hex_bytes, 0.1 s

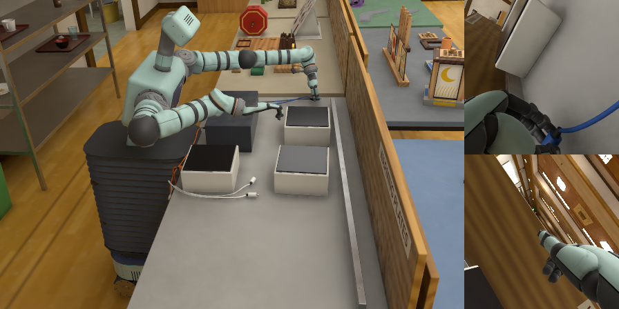R 95 712 1372, 56 82 -11, 83 -56 9, 0, tips 54 81 67, 19 67 88, 4 71 93. L 340 902 1989, 24 97 -2, -4 3 100, 10, tips 13 -28 104, 21 -50 106, 5 -50 105. Base. Camera 934, -3 51 86, 100 6 0

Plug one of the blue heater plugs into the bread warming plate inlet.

800800800800800800FFF8008008008008008008008008007EC7FA7B0800800800FFF800800800800800800800800800800800800
